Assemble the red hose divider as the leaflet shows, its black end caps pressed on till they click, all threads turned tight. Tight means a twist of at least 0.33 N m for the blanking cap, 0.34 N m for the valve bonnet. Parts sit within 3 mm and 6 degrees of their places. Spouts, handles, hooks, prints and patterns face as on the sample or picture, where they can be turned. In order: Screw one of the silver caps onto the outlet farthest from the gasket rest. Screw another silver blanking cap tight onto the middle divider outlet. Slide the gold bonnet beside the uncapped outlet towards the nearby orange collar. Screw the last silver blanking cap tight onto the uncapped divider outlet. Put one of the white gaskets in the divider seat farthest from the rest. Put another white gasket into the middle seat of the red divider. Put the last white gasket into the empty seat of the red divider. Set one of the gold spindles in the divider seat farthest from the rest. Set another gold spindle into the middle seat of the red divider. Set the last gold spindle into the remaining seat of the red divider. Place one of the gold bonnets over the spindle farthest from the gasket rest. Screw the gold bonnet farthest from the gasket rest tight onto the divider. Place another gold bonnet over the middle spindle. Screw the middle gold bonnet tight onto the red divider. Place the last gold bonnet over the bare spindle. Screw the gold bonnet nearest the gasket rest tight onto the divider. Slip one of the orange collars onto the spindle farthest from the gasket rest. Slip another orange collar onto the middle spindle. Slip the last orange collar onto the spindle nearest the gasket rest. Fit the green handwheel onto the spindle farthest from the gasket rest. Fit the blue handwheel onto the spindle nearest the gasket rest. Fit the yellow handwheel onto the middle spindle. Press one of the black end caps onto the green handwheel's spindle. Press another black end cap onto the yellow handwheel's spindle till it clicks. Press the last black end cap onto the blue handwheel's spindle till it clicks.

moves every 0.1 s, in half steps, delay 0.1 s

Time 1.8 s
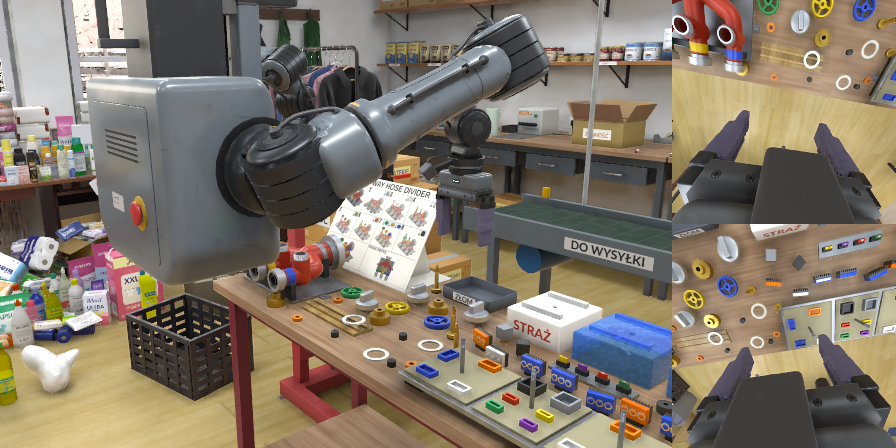C515 R559587542500600500559500420094e556502470 L476577590500600500559500420094e406493609

hold
L503504505
L508512512
L517524525
L524538540500500500460
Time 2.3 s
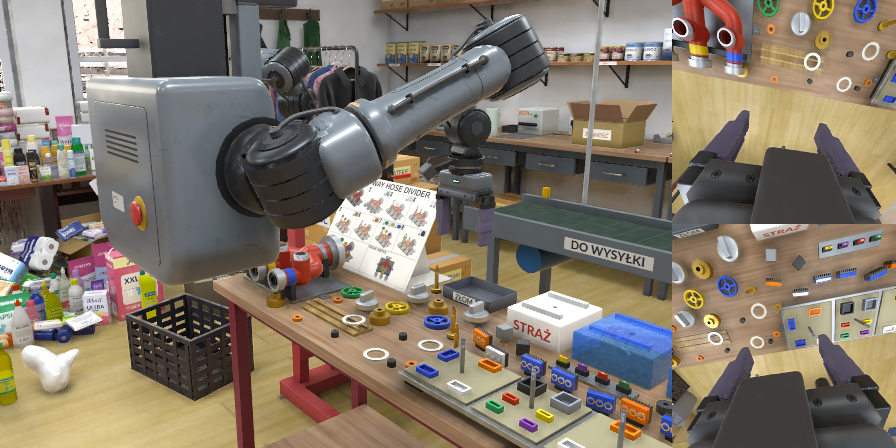C515 R559587542500600500559500419094e556502470 L478579592500600500559500420094e407494609

L534552555500500500460
L542562566500500500460e543520510
L547568573502500499466
L549570576e548544516
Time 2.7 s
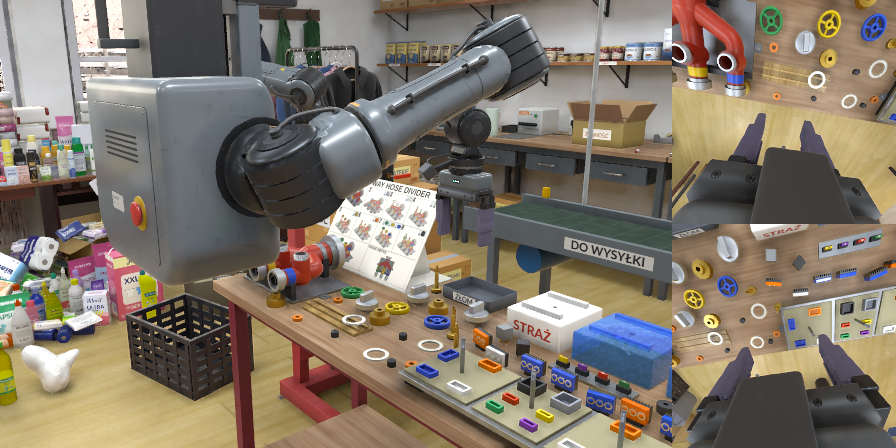C515 R559587542500600500559500419094e556502470 L486591605499600500559500420044e415498611

L546570575e550550516
L546570575e552560515
L548570575500486500500
L548572575500466500500e558562505
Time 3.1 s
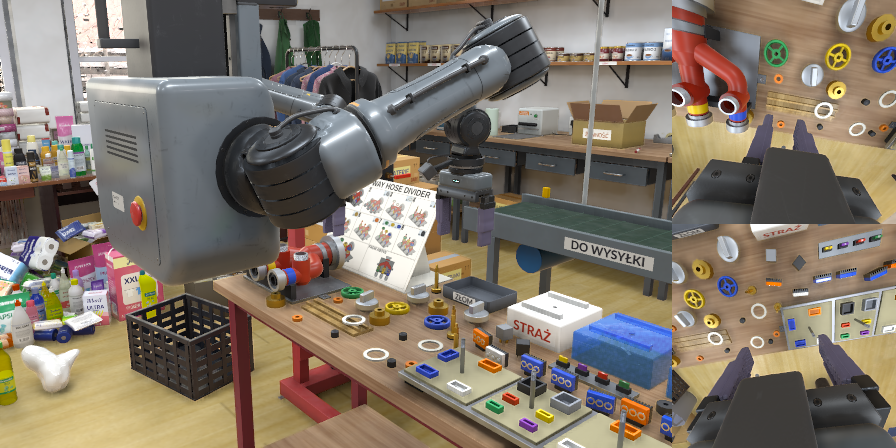C515 R559587542500600500559500420094e556502470 L496607621499600500561500421032e426509615

L548570575501452497500e558566500
L547570573501446497500
L543564566502450499500
L535554554502456499500e556566483
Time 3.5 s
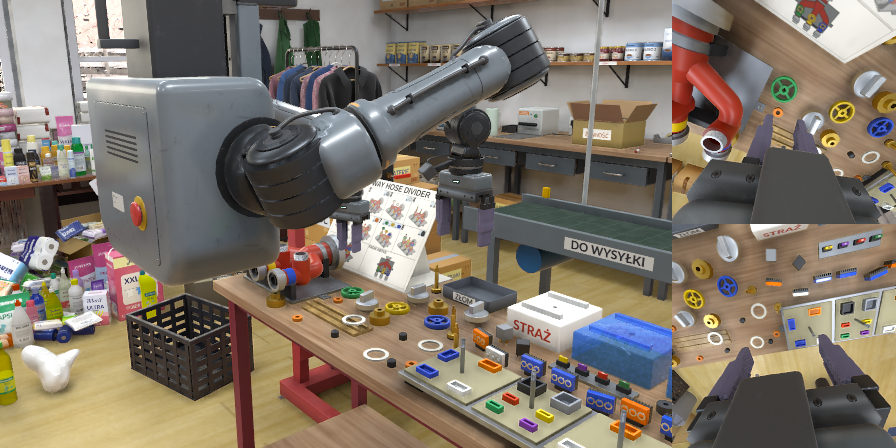C515 R559587542500600500559500420094e556502470 L506622638499600499585500447032e441523614

L524542535502468499500
L512532519502482499500
L507516510502492499500
L502506504
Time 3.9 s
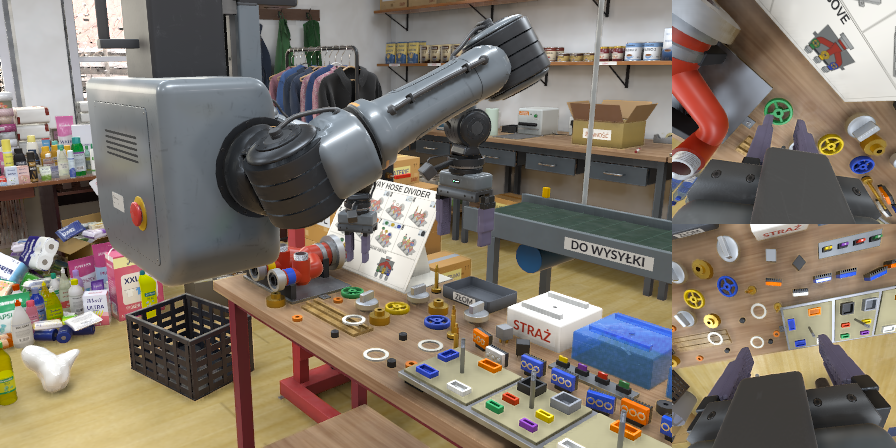C515 R559587542500600500559500420094e556502470 L511631644500600500594500465032e450534611

hold
hold
hold
B500500496
B500501485
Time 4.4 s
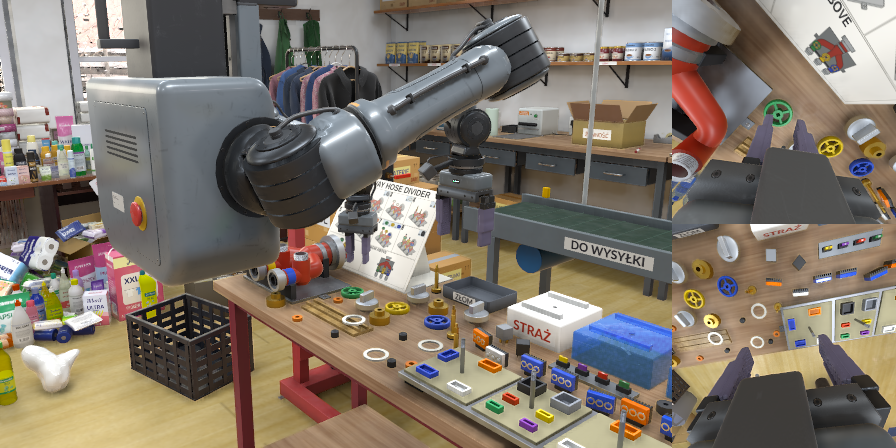C515 R559587542500600500559500420094e556502470 L511631645500600500594500465032e451534611

B499501470
B499502456
B499502445
B499503437
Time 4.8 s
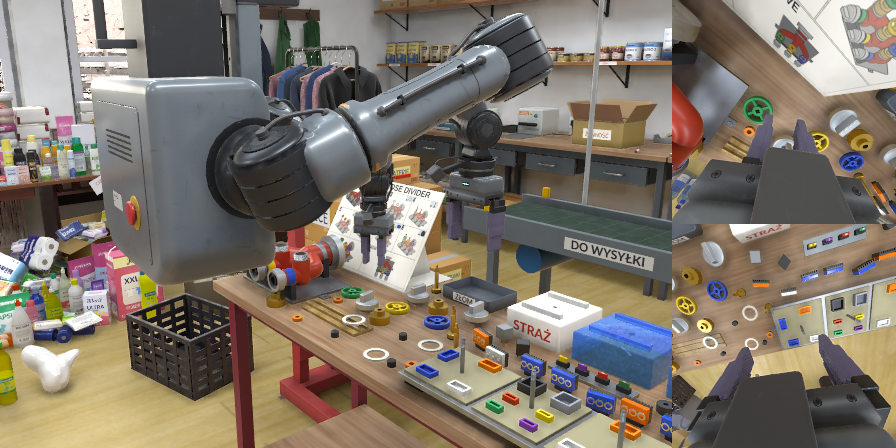C515 R563587532500600500552500415094e554502460 L524631638500600500591500458032e461534610

B499503432
B499503430
B498503431
B498503437
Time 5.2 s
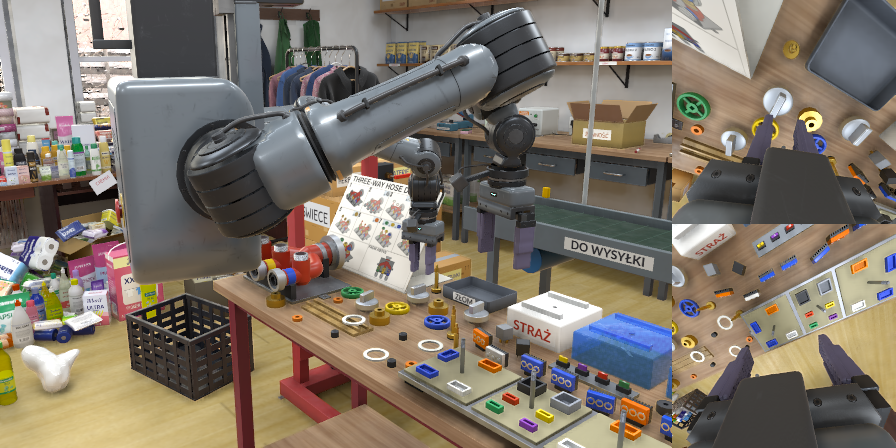C515 R571587506500600500533500406094e547502438 L554631619500600500580500440032e487534603

B499503445
B500502455
B500501468
B500500482
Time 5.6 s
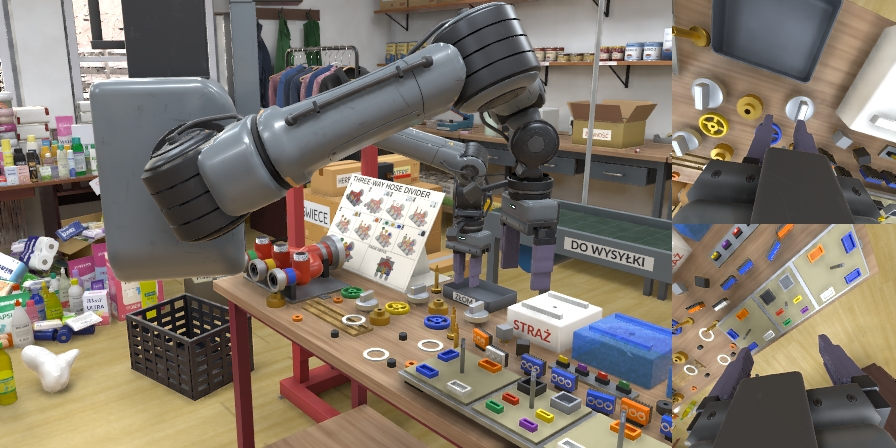C515 R572587484500600500517500401094e537502421 L576631597500600500568501427032e507534594

hold
hold
hold
hold
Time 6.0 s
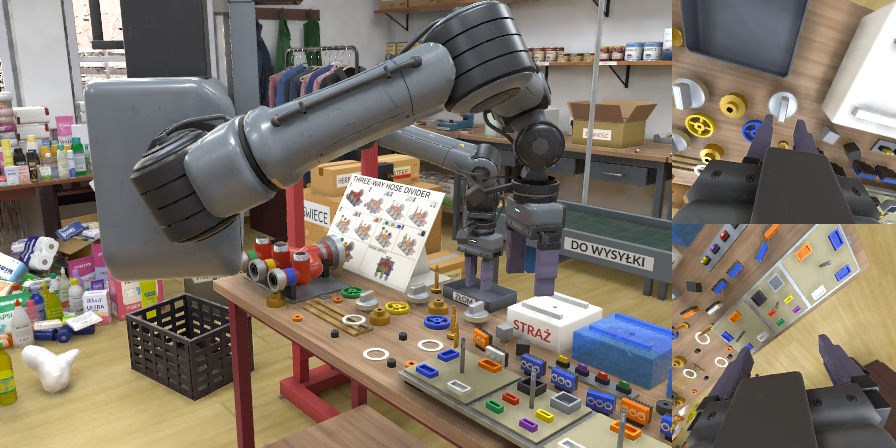C515 R572587480500600500513500401094e535502418 L579631593500600501566501425032e510534592

hold
R500498500
R500494500e500494500 L500502500e502498499
R500486500e500486500 Le503496496
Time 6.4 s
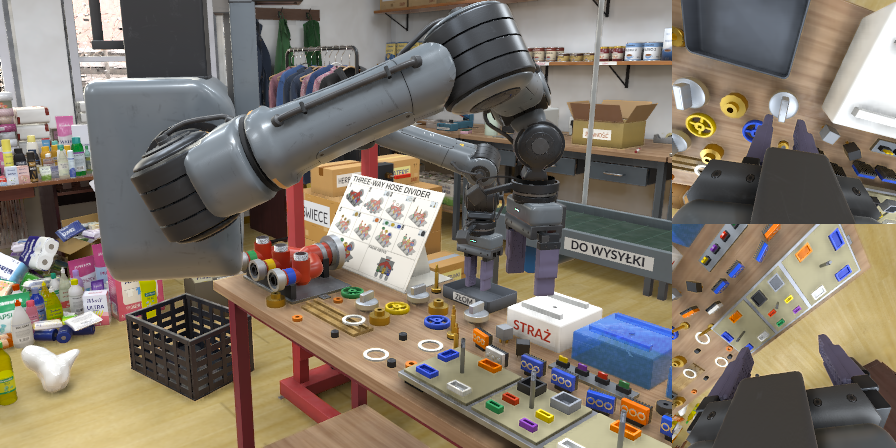C515 R572587480500600500513500401094e535502418 L579631593500600500566500425032e510534592

R500480500e500480500 Le503492496
R500474500e500474500 Le504490494
R500470500e500468500 Le505488491
R500466500e500464500 Le505488491
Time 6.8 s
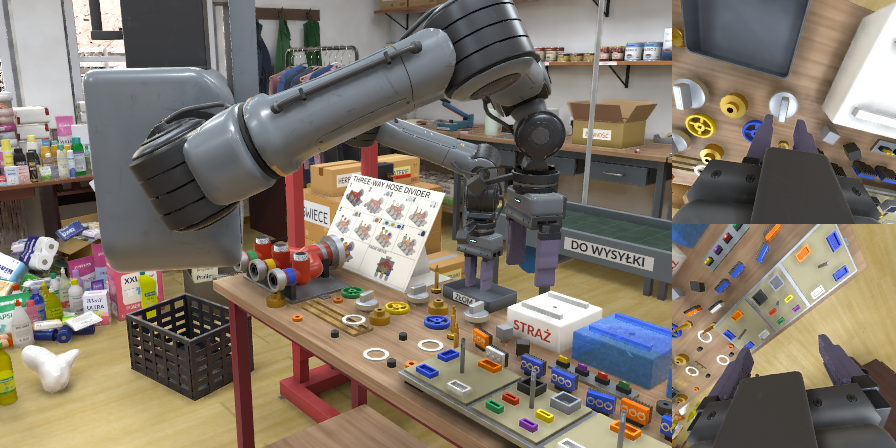C515 R572582480500600500513500401094e535497418 L579631593500600500566500425032e511533591

R500464500e500464500 L500502500e505488491
R500462500e500464500 Le505488488
R500462500e500462500 Le505486488
R500464500e500462500 Le505486487
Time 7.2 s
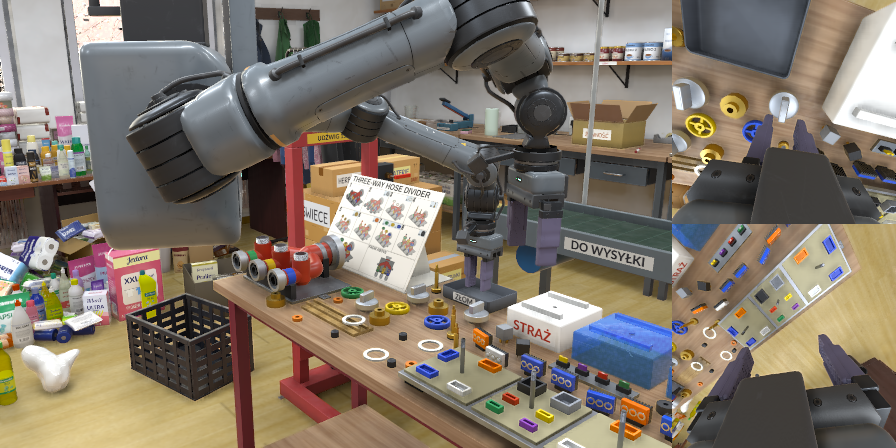C515 R572574480500600500513500401094e535489418 L579632593500600500566501425032e512530589

R500468500e502466499 L500500500e505490487
R500472500e502472499 Le504492489
R500478500e500478500 L500500500e503492492
R500484500e500484500 L500498500e502494495
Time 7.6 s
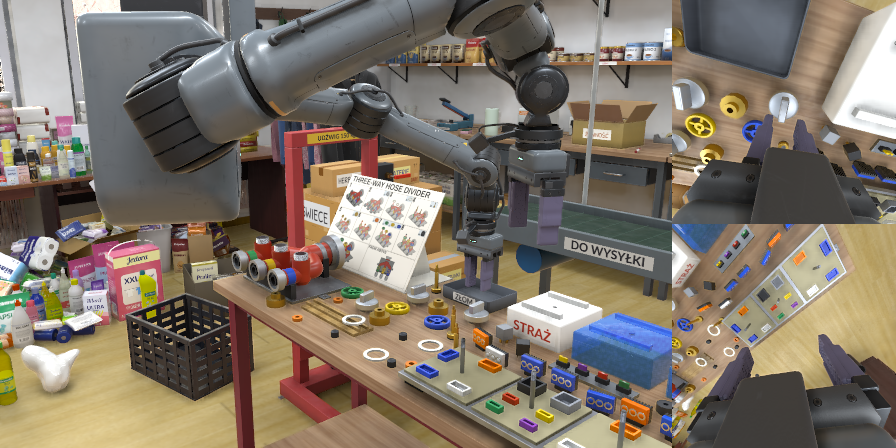C515 R572567480500600500513500401094e535481418 L579632593500600500566500425032e513527586

R500490500
hold
R500500500
hold
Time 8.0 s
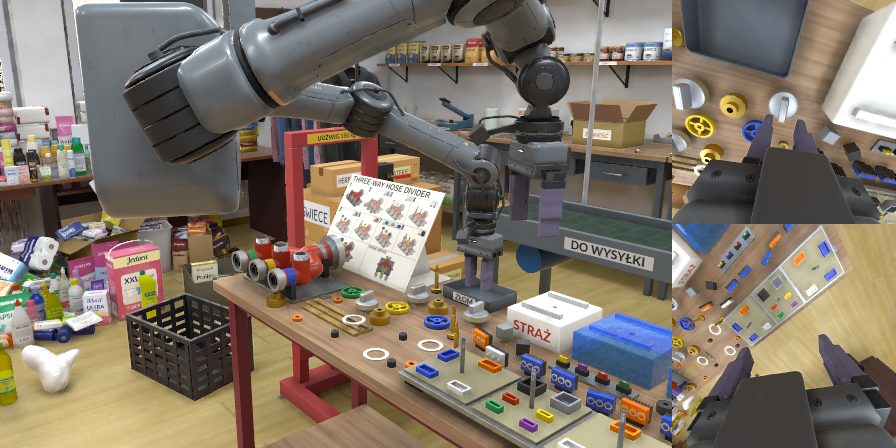C515 R572565480500600500513500401094e535479418 L579632593500600500566500425032e513527585

hold
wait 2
Le497516499
Le495526498
Le496528495
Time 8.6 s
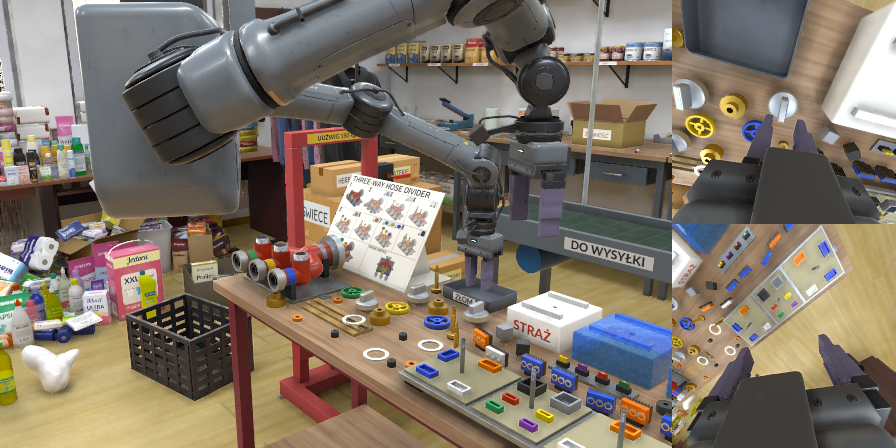C515 R572565480500600500513500401094e535479418 L579631593500600500566500425032e513528585

Le496524495
Le497520495
Le497520495
Le497518495
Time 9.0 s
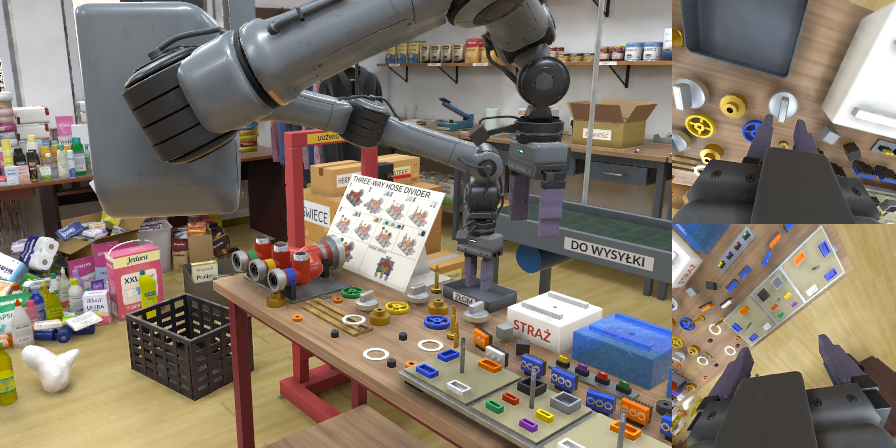C515 R572565480500600500513500401094e535479418 L579631593500600500566500425032e512533584

Le496518493
hold
Le497514495
hold
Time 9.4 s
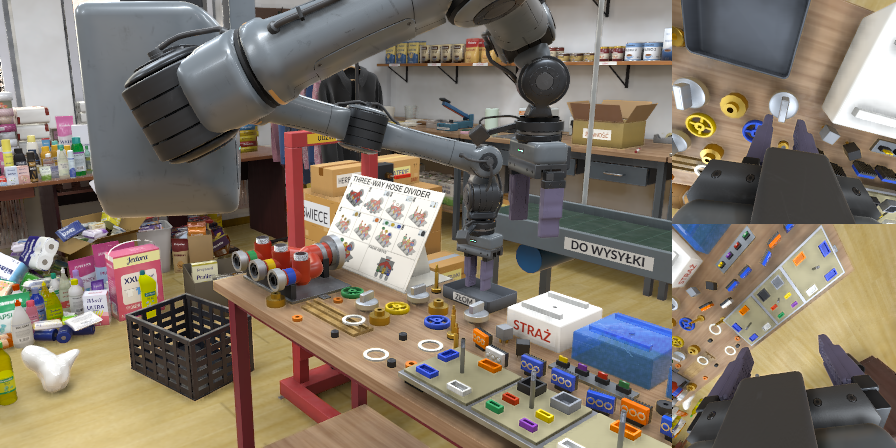C515 R572565480500600500513500401094e535479418 L579631593500600500566500425032e512537583

Le495516498
hold
Le493518499
hold
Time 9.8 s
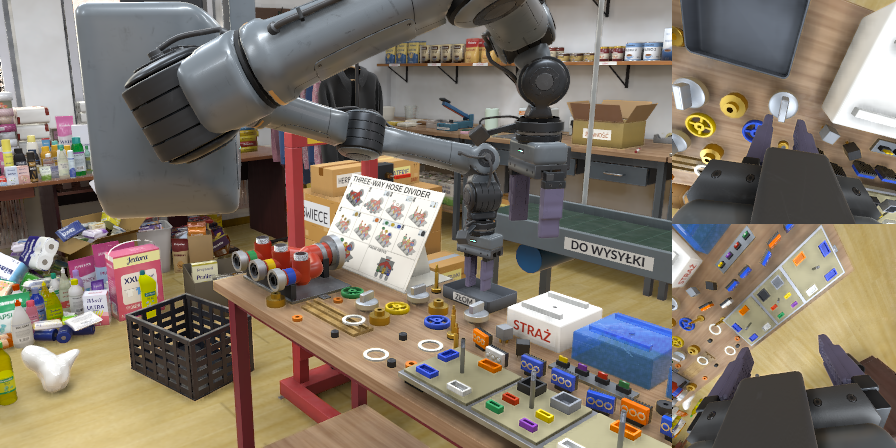C515 R572565480500600500513500401094e535479418 L579631593500600500566501425032e511540582

Le490518503
Le488522504
Le489522501
Le489520501
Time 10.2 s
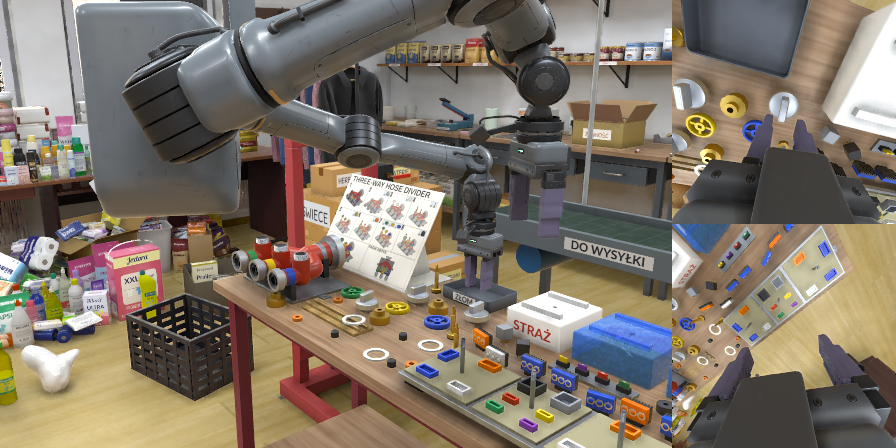C515 R572565480500600500513500401094e535479418 L579631593500600500566501425032e509544582

Le489522501
Le488524499
Le487526495
Le486528494
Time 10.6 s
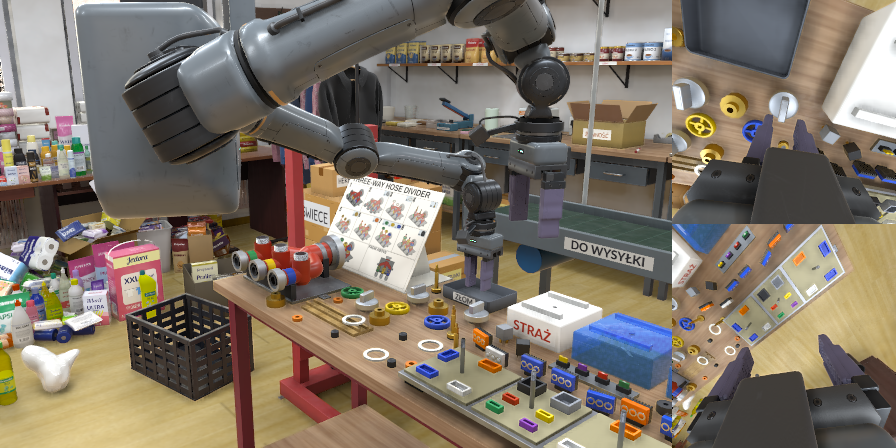C515 R572565480500600500513500401094e535479418 L579631593500600500566500425032e507549582

Le487530491
Le486532489
hold
hold
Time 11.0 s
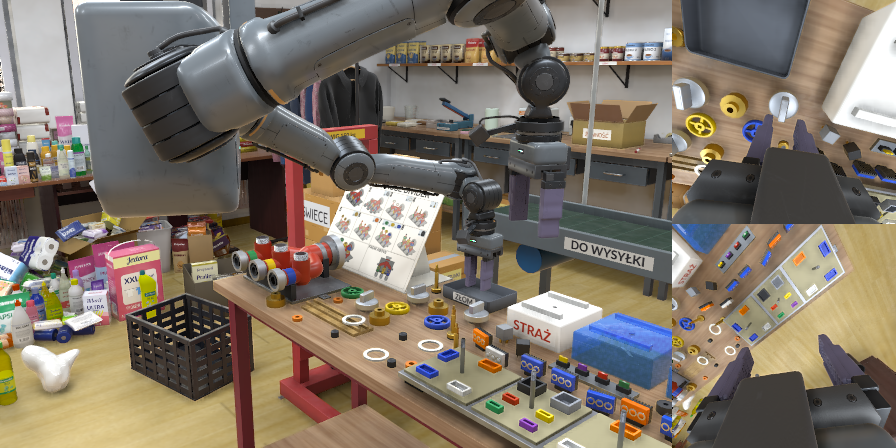C515 R572565480500600500513500401094e535479418 L579631593500600500566500425032e504555580

hold
hold
hold
L498510501
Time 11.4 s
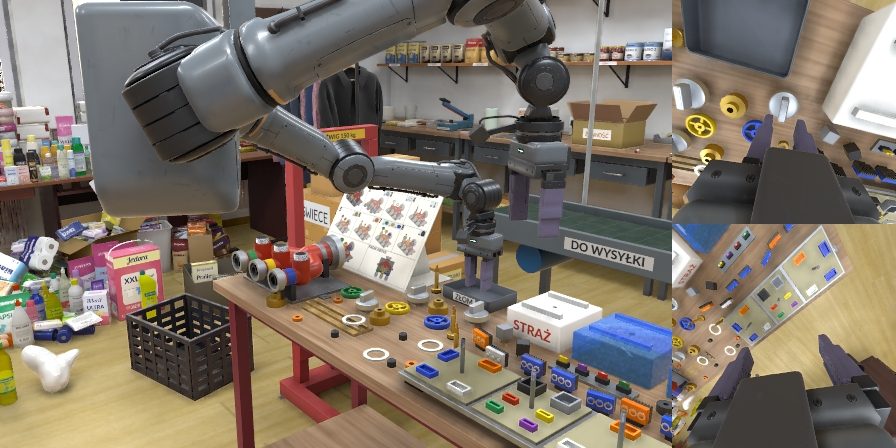C515 R572565480500600500513500401094e535479418 L579631593500600500566500425032e504556580

L499520503
L498536501
L500546500
L500548500
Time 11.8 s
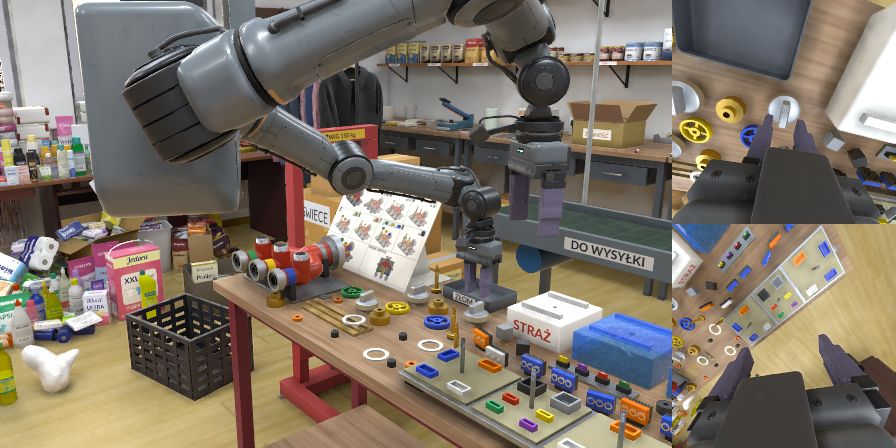C515 R572565480500600500513500401094e535479418 L579637593500600500566500425032e503557580

L501542502
L501532502499500498500
L500520500
L500510500
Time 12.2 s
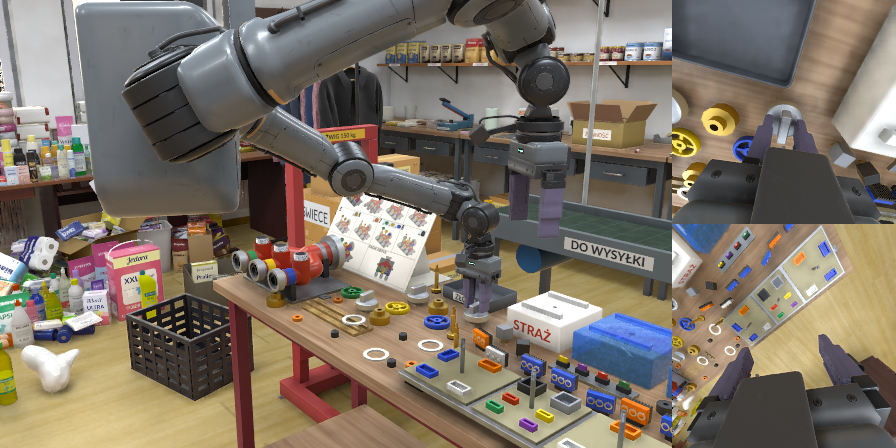C515 R572565480500600500513500401094e535479418 L579646594500600500566500425032e504557578

hold
hold
L500500500500500500469
hold
hold
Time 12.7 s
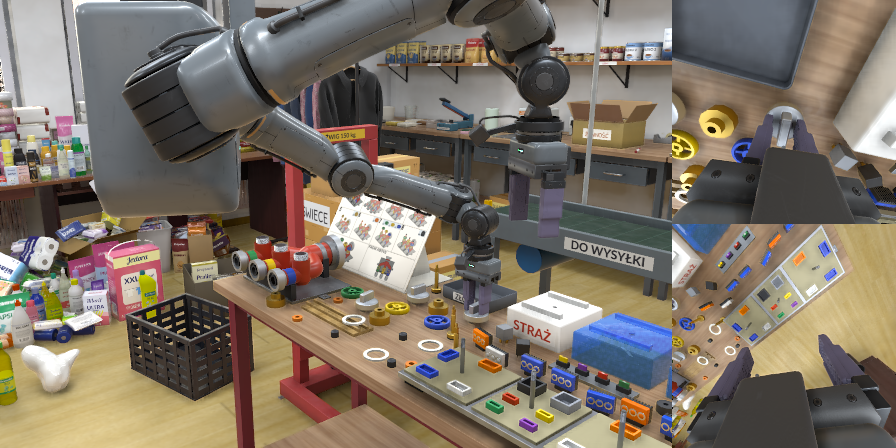C515 R572565480500600500513500401094e535479418 L579646594500600500566500425032e504558578

hold
hold
hold
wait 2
L500488500
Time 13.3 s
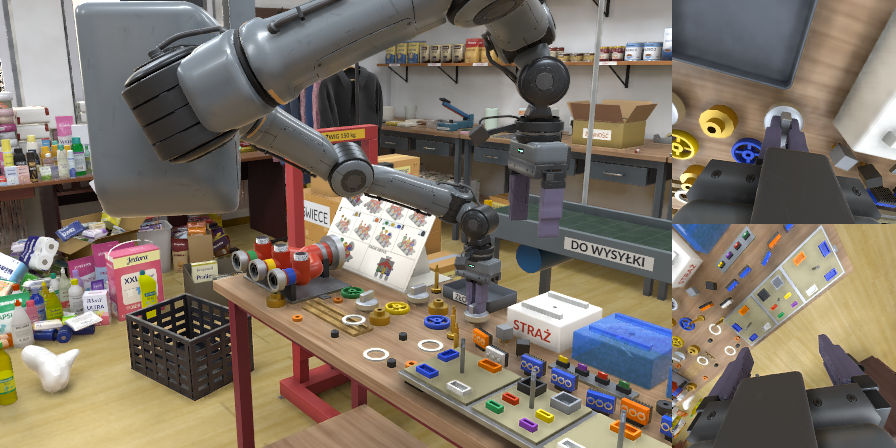C515 R572565480500600500513500401094e535479418 L579646594500600500566500425013e504558578

L500472500
L501448502
L501432502
L503440501
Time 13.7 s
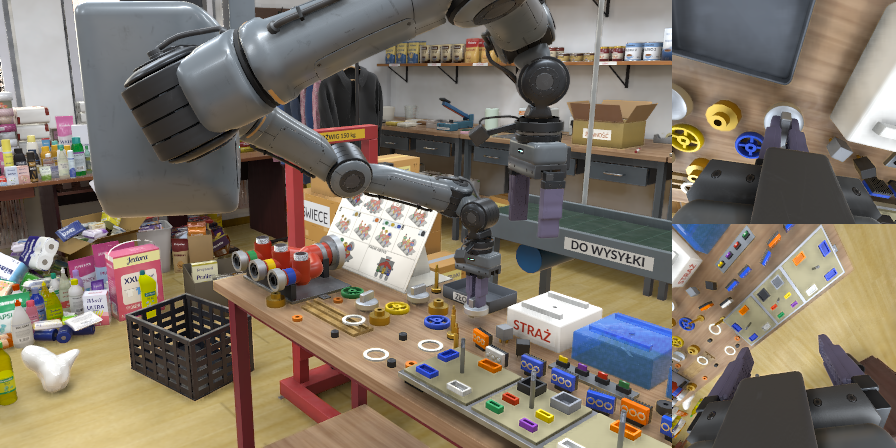C515 R572565480500600500513500401094e535479418 L579641593500600500566500425013e503558580

L503460501
L502482499
L500494500
hold
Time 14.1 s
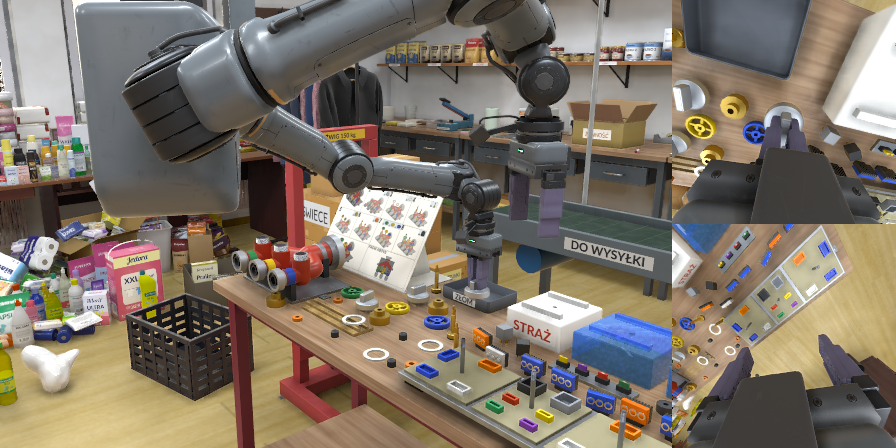C515 R572565480500600500513500401094e535479418 L579632594500600500566500425013e503556581

hold
B499500500
B491496500
B479489500
B471484500
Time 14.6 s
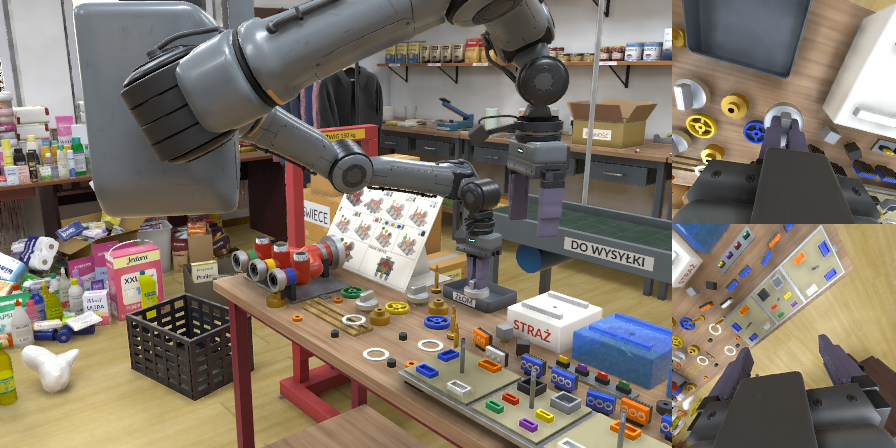C515 R572564480500600500513500401094e534479417 L578631593500600500566500425013e502556580

L495504494 B472485500
B483491500
hold
hold
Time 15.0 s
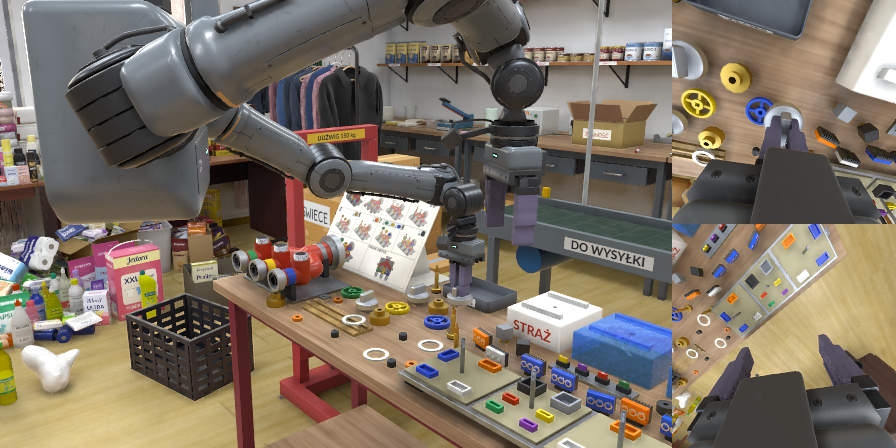C515 R560565471500600500513500401094e524479410 L567632585500600500566500425013e492556572

hold
hold
hold
hold
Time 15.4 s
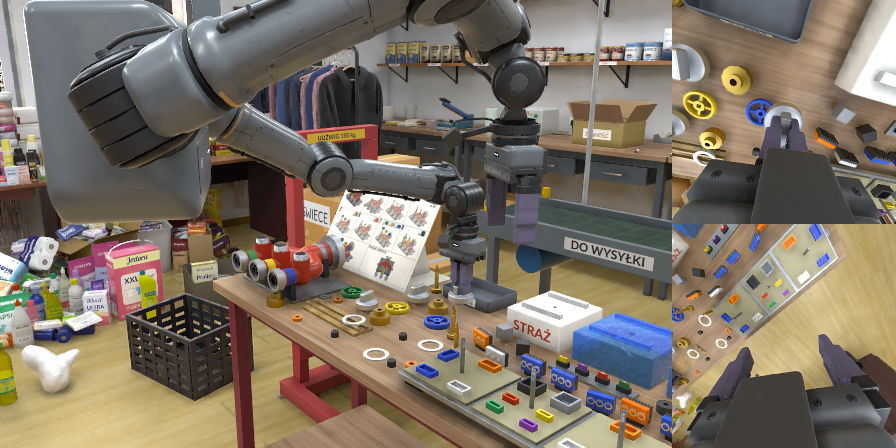C515 R561565472500600500513500401094e524479410 L568632586500600500566500425013e492556573

hold
hold
R500502500 L500500500
R500508500e500508500 L500506500e500508500
R500516500e500518500 L500516500e500518500
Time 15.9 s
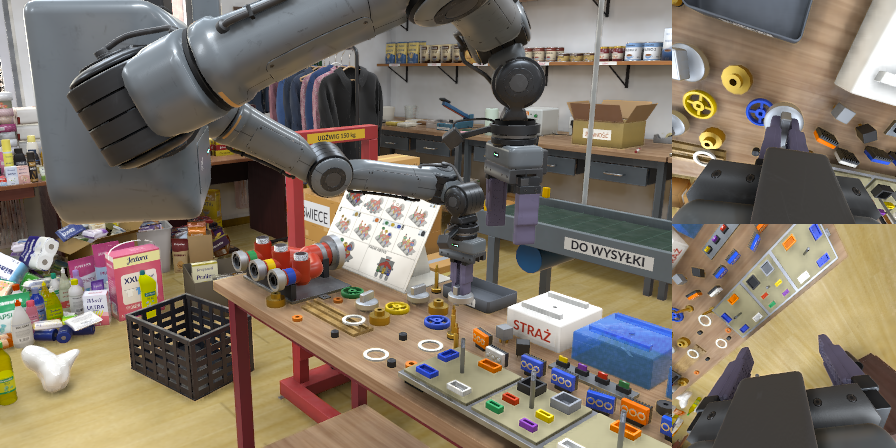C515 R561565472500600500513500401094e524479410 L568632586500600500566500425013e492556573

R500518500e500518500 L500516500e500518500
L501506502
hold
hold
